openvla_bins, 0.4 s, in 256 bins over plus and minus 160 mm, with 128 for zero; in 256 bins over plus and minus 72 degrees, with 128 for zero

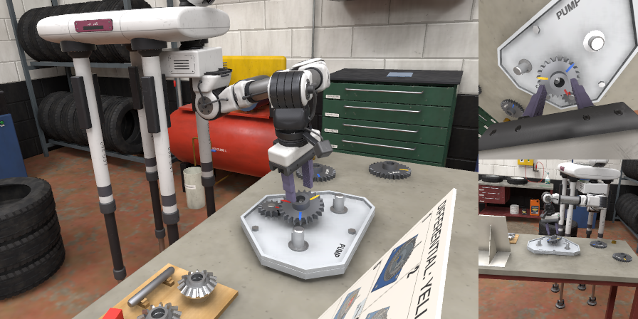R 128 63 759, 17 84 51, -71 47 -53, 48. Base. Camera 429, -4 -94 -34

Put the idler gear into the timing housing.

129 139 133 132 129 125 147 128 128 128
